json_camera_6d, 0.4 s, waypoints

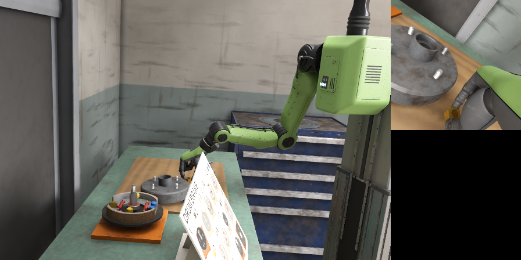R -25 190 1460, -6 97 24, -98 -10 16, 7, tips 16 32 124, 16 63 125, 6 45 62, -10 43 55. Base. Camera 1380, 6 -97 -22
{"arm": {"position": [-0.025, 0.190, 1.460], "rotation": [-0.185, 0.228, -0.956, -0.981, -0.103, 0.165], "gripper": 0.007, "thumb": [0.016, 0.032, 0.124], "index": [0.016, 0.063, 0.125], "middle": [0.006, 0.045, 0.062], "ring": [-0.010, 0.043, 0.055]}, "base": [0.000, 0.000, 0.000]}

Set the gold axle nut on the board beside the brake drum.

{"arm": {"position": [-0.027, 0.212, 1.464], "rotation": [-0.149, 0.233, -0.961, -0.987, -0.096, 0.130], "gripper": 0.000, "thumb": [0.018, 0.048, 0.119], "index": [0.017, 0.049, 0.121], "middle": [0.006, 0.045, 0.062], "ring": [-0.010, 0.043, 0.055]}, "base": [0.000, 0.000, 0.000]}
